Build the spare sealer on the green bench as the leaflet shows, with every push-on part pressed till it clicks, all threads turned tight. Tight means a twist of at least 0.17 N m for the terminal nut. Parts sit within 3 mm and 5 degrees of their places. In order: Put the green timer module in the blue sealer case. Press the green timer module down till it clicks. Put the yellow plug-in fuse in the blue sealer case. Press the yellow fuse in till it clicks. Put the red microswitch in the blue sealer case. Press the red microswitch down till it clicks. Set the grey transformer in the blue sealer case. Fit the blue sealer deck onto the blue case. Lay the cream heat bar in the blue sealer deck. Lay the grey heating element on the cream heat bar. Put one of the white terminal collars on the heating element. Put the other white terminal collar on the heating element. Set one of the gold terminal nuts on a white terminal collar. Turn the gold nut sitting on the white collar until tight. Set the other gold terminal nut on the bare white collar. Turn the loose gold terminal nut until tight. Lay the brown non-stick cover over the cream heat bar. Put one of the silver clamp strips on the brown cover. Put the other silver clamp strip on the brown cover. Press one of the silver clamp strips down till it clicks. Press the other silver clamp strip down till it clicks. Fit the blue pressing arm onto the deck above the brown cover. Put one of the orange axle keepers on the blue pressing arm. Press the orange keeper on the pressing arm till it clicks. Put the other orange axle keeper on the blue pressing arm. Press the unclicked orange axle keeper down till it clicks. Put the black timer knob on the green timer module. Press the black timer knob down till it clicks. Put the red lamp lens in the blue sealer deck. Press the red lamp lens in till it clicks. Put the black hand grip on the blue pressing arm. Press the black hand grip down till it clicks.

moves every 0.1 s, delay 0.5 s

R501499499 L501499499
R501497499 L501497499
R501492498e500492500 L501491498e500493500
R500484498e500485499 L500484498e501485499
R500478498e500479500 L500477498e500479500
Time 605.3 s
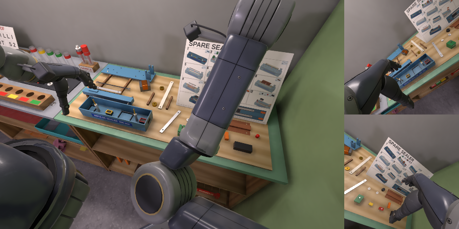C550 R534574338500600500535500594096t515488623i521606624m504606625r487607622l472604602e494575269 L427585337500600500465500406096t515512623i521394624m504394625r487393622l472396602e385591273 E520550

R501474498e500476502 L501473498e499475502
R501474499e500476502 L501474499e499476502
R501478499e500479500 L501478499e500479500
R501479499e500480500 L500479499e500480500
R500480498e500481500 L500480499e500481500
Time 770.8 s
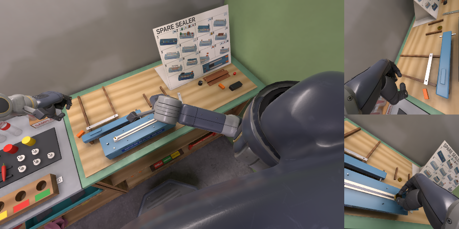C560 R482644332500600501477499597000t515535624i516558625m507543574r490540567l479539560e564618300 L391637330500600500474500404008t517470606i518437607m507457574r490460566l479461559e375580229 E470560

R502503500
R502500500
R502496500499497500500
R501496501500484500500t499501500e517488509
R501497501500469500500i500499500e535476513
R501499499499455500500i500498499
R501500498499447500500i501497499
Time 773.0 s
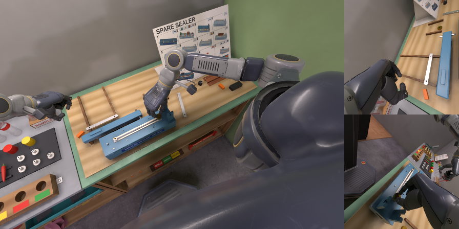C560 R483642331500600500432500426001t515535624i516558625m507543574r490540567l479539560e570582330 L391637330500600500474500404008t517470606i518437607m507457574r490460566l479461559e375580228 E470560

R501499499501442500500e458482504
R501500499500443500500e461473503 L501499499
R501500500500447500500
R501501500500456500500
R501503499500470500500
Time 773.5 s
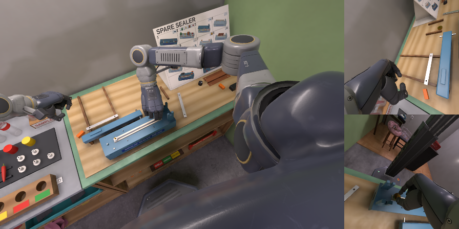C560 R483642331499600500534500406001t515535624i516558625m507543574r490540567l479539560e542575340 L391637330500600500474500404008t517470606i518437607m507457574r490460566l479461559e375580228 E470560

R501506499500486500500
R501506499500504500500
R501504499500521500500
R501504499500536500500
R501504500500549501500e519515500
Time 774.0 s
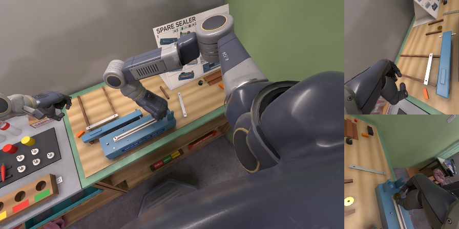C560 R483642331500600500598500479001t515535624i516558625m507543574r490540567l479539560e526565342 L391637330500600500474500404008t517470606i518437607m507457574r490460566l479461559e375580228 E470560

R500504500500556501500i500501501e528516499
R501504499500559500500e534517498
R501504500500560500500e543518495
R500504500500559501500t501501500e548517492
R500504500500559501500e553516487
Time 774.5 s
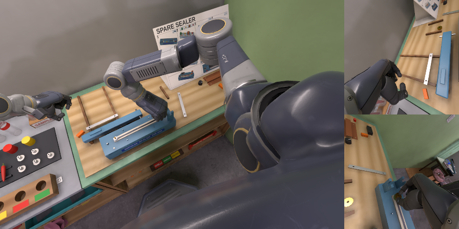C560 R483643332500600500593500464001t515535624i516558625m507543574r490540567l479539560e527568342 L391637330500600500474500404008t517470606i518437607m507457574r490460566l479461559e375580229 E470560

R501504501500560500500e554515482
R501505501500560500500t501500500i499503500e555513477
R501505501501560500500e553509474
R501504501500557500500e547506473
R502504501500552500500e538503475
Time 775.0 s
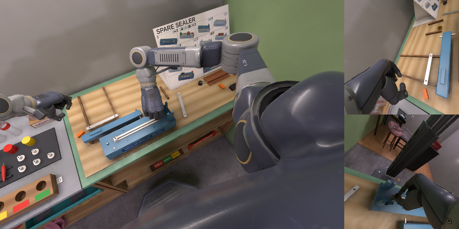C560 R483643331500600500514500401000t515535624i516557625m507543574r490540567l479539560e547576340 L391637330500600500474500404008t517470606i518437607m507457574r490460566l479461559e375580229 E470560

R502504501500549500500i499502501e530505476
R502505500500546500500e523519472
R502505500499544500500t500498501e516527472
R502505500499543500500e507532473
R502505500500544500500i499503501e498542470
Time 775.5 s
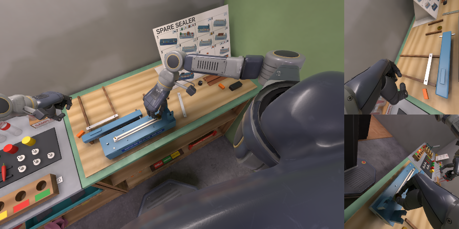C560 R482644332500600501419501441000t515536624i516558625m507543574r490540567l479539560e574580329 L391637330500600500474500404008t517470606i518437607m507457574r490460566l479461559e375581229 E470560

R502505500500547500500
R502505500499551500500
R501505500499556500500
R501504500499553500500t500497500
R501504500499544500500i499503501e452534482
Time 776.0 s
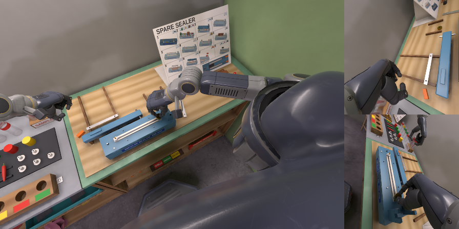C560 R482644332500600500402500521000t515536624i516558625m507543574r490540567l479539560e585590315 L391637330500600500474500404008t517470606i518437607m507457574r490460566l479461559e375581229 E470560

R501504500499529499500t501497500
R502504499499513499500
Rt501498501
hold
hold
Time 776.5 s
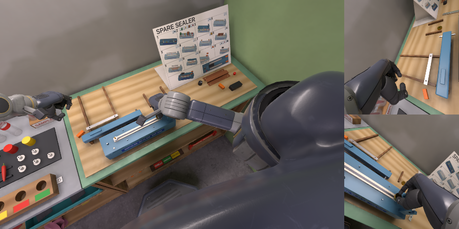C560 R482644332500600501458499591000t515536624i516558625m507543574r490540567l479539560e568617298 L391637330500600500474500404008t517470606i518437607m507457574r490460566l479461559e375580229 E470560

R502500500
R501497500499499500500t499499500
R501496500500487501500t499500500
R501497500500471501500t499502500i500499500
R501499499500457500500i500498499
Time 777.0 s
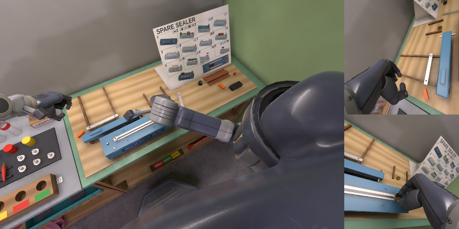C560 R482644332500600500482500598001t516534625i516558626m507543574r490540567l479539560e560622296 L391637330500600500474500404008t517470606i518437607m507457574r490460566l479461559e375580229 E470560

R501499499500448500500
R502500499499447500500
R501500499499450501500
R500499499499453501500
R500498500499455501500t500500499
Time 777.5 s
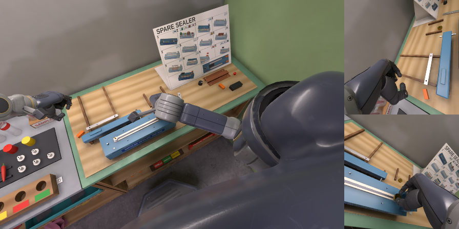C560 R483642332500600500461500592003t515534625i515561626m507543574r490540567l479539560e566619298 L391637330500600500474500404008t517470606i518437607m507457574r490460566l479461559e375580228 E470560

R500498501499456502500
R500498501499454502500
R499498500500451501500
R499499498500447501500
R500499498500444500500
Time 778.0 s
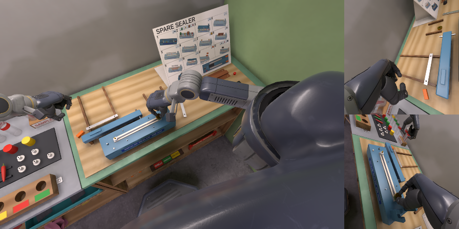C560 R483643331502600500403502522001t515535625i516558625m507543574r490540567l479539560e584593313 L391637330500600500474500404008t517470606i518437607m507457574r490460566l479461559e375580228 E470560

R500499499500443500500e450489529
R500500499500442500500
R501500499500442500500e445485521
R501499499500442500500
R501499499500443500500e450484511
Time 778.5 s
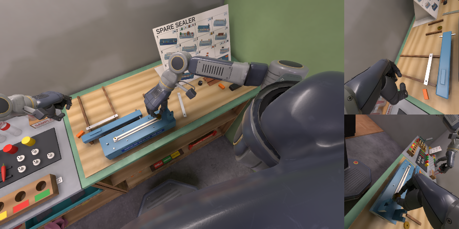C560 R483642331500600500422500437001t515535624i516558625m507543574r490540567l479539560e573585327 L391637330500600500474500404008t517470606i518437607m507457574r490460566l479461559e375580228 E470560

R501500499500443500500e453475509
R501500500501443500500e458472506
R501500500501443500500e464470503
R501500499500449500500e470475500
R501501500499459500500e481482499
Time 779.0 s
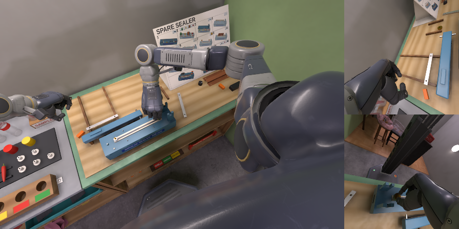C560 R483642331500600500520500402001t515535624i516558625m507543574r490540567l479539560e546578339 L391637330500600500474500404008t517470606i518437607m507457574r490460566l479461559e375580228 E470560

R501504499500475500500
R501506499500491500500
R501505499500509500500
R501504499500525500500
R501504499500540501500e514512501
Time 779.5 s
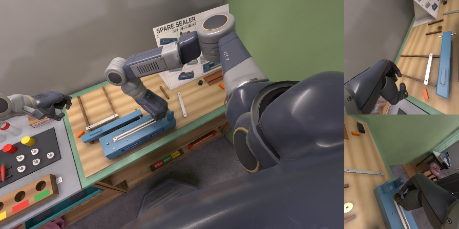C560 R483642331500600500595500469001t515535624i516558625m507543574r490540567l479539560e526564342 L391637330500600500474500404008t517470606i518437607m507457574r490460566l479461559e375580228 E470560

R500504499500552501500t501500501e523514501
R500504500500558501500e532517500
R500504500500559501500i500502501e538516499
R501504500500559501500e545518496
R501504500500560500500t502499500
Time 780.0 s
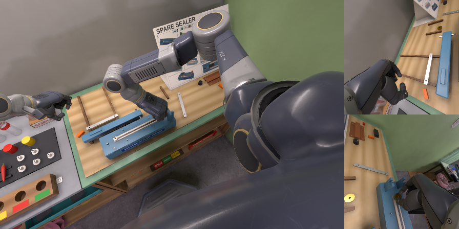C560 R483643332501600500597500474000t514535624i516557625m507543574r490540567l479539560e524564342 L391637330500600500474500404008t517470606i518437607m507457574r490460566l479461559e375580229 E470560

R501504500500560500500
R501504500500559501500i499502501e555514482
R501504501500559501500i499503501e555509478
R501504501500560500500e552505475
R501504501500555500500e544501476
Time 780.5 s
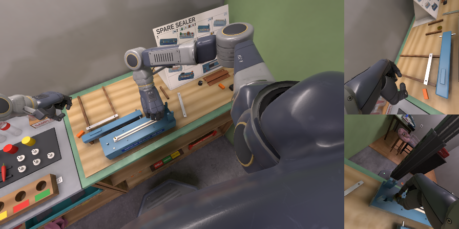C560 R483644331500600501529501404000t514536625i516557625m507543574r490540567l479539560e542571342 L391637330500600500474500404008t517470606i518437607m507457574r490460566l479461559e375580229 E470560

R502504501500548501500i499504501e532495481
R502505501500543500500e524489487
R502505501499540500500t500499500e518496488
R502505500499538500500i499504501e515518482
R502505500500538500500e512534477
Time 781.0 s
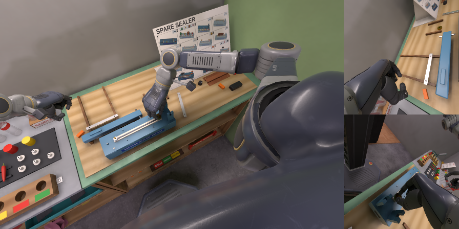C560 R482644331501600501428501431000t515536624i516557625m507543574r490540567l479539560e571576332 L391637330500600500474500404008t517470606i518437607m507457574r490460566l479461559e375580229 E470560

R502505500500540500500e505545473
R502505500499542499500i499505502e496555470
R502505500499545499500t500498501i499505501e485560470
R501505501500551500500e470562471
R501505501500555500500t500500501e455559474
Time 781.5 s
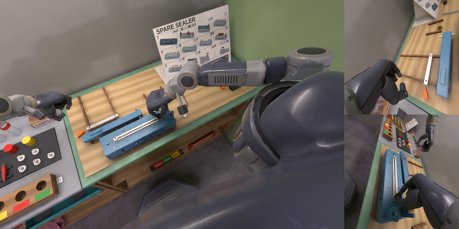C560 R482644332500600500400500502000t515536624i516557625m507543574r490540567l479539560e584576323 L391637330500600500474500404008t517470606i518437607m507457574r490460566l479461559e375580229 E470560

R501504500499550500500t500501500e451547480
R501504500499539500500
R502504500499522499500t500501499
R502504500499509499500
hold
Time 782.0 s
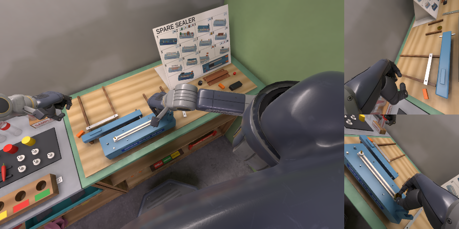C560 R482644332500600501432499574001t515534625i516558625m507543574r490540567l479539560e579604308 L391637330500600500474500404008t517470606i518437607m507457574r490460566l479461559e375580229 E470560

hold
R502500500
R502496500499498500500
R501496501500486500500i499503501
R501497501500472500500i500498500
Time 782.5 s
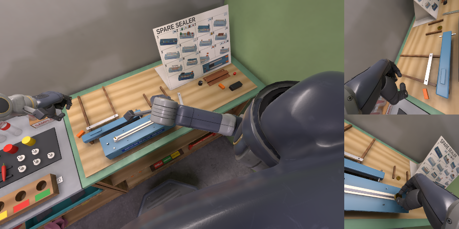C560 R483644332500600500482500598001t515535624i516558625m507543574r490540567l479539560e562619302 L391637330500600500474500404008t517470606i518437607m507457574r490460566l479461559e375580229 E470560

R501499499500457500500i500496499e545464514
R501499498499448501500i501496499
R502500498499449501500
R501499499499453501500
R500499499499456501500
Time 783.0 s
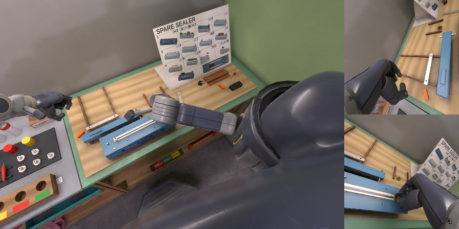C560 R483643332501600500474500596002t515535624i515562626m507543574r490540567l479539560e564617303 L391637330500600500474500404008t517470606i518437607m507457574r490460566l479461559e375580228 E470560

R500498500499460501500
R500499501500462501500
R499499501500461501500
R500499500500458501500
R500499498499456501500
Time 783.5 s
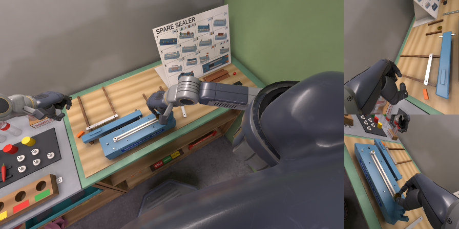C560 R483643331502600500409501541000t515536624i516558626m507543574r490540567l479539560e584592314 L391637330500600500474500404008t517470606i518437607m507457574r490460566l479461559e374580228 E470560

R500499498499451501500
R500499498500445500500e455500525
R500499499500442500500
R500499499500442500500e444489524
R500500499500443500500
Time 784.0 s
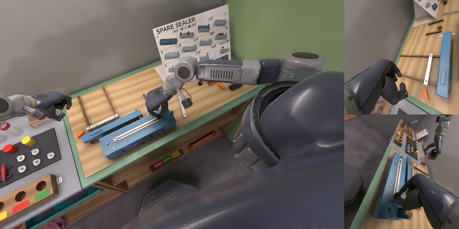C560 R483643332501600501406501467000t515536624i516558626m507543574r490540567l479539560e580578325 L391637330500600500474500404008t517470606i518437607m507457574r490460566l479461559e375580228 E470560

R501500499501443500500e445487514
R501500499500442500500
R502499500500442500500e455486505
R501499500500443500500
R501500499501443500500e463475501
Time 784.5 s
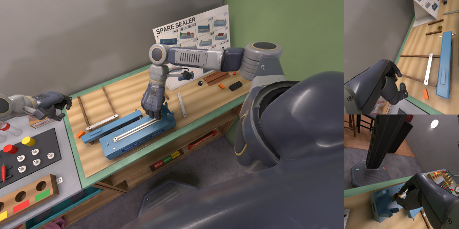C560 R483643331500600500479500402000t515536624i516558626m507543574r490540567l479539560e556577337 L391637330500600500474500404008t517470606i518437607m507457574r490460566l479461559e375580228 E470560

R501501499500450500500e470474500
R501502500500461500500
R501504499500477500500
R501506499
R501505499500511500500e501504500
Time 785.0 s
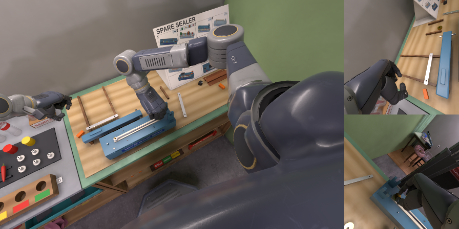C560 R483642331500600500577500436000t515536624i516558626m507543574r490540567l479539560e532570342 L391637330500600500474500404008t517470606i518437607m507457574r490460566l479461559e375580228 E470560

R501504499500527501500e507506501
R500504499500541501500i499501500e515512501
R500504499500553501500e522516501
R500504499500558501500e532517500
R500504500500559501500t501499501e540518498
